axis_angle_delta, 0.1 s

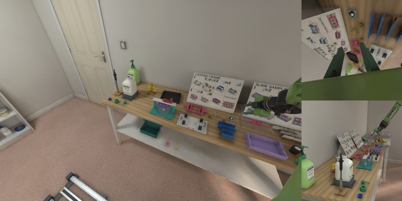R 820 -71 214, 56 34 -75, -78 -10 -62, 44. Base. Head 26 36. Camera 19 233 713, 72 36 -59, 44 -90 0

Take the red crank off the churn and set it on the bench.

position: 0.7 1.1 0.3; rotation: -0.44 -0.25 0.86 16.8
